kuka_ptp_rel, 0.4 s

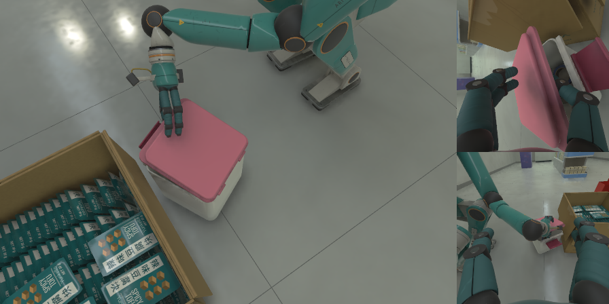R joints 56 47 13 104 114 -91 27, 518 -171 504, -10 95 -31, 99 11 -1, 126, tips 0 -75 146, 12 74 147, -12 74 147. L joints 71 -8 -20 69 -57 -102 113, 588 95 263, 37 71 -60, 1 -65 -76, 48, tips 0 33 146, 12 -32 147, -12 -32 146. Torso joints 21. Camera 684 500 912, -24 -38 -89, -84 55 -1

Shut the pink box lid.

L: PTP_REL {A1 1.67, A2 -0.48, A3 -0.01, A4 -6.64, A5 0.44, A6 2.71, A7 1.67}
L: GRIP(48.1)
